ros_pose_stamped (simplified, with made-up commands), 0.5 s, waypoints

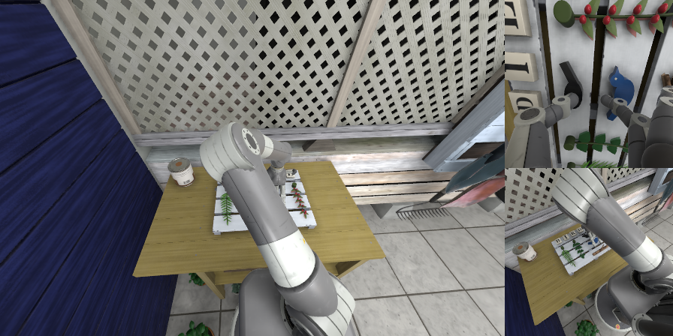R 569 7 78, 4 0 -100, -100 -1 -4, 39, tips 0 -31 174, 30 122 159, 0 32 178, -30 122 159. Base. Camera 18 152 811, 70 -4 -71, -6 -100 0
pose: {position: {x: 0.5687, y: 0.0065, z: 0.0777}, orientation: {x: -0.710, y: 0.703, z: -0.016, w: 0.015}}
gripper: {position: 0.0393}
thumb: {thumb_x: 0.0000, thumb_y: -0.0307, thumb_z: 0.1736}
index: {index_x: 0.0303, index_y: 0.1223, index_z: 0.1592}
middle: {middle_x: 0.0000, middle_y: 0.0319, middle_z: 0.1783}
ring: {ring_x: -0.0303, ring_y: 0.1219, ring_z: 0.1595}
base: {forward: 0.0000, left: 0.0000, turn_left: 0.000}

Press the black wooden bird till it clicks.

pose: {position: {x: 0.5655, y: 0.0078, z: 0.1038}, orientation: {x: -0.710, y: 0.704, z: -0.001, w: -0.002}}
gripper: {position: 0.0667}
thumb: {thumb_x: 0.0000, thumb_y: -0.0536, thumb_z: 0.1774}
index: {index_x: 0.0303, index_y: 0.1243, index_z: 0.1572}
middle: {middle_x: 0.0000, middle_y: 0.0449, middle_z: 0.1783}
ring: {ring_x: -0.0303, ring_y: 0.1257, ring_z: 0.1557}
